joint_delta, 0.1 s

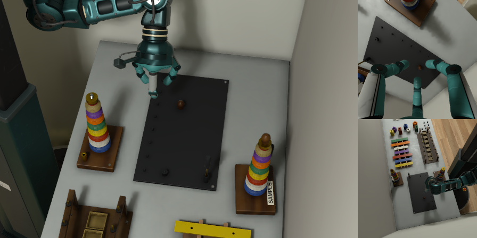R joints 63 2 105 -42 -105 -99, 155 -301 159, -1 0 -100, 91 41 -1, 44, tips 0 -30 152, 26 15 153, -26 15 152. Torso joints 831. Base. Camera -667 -820 1332, 52 28 -81, 49 -87 1

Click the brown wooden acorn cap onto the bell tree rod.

R467545356517546606499i500500500m500500500 B500500500
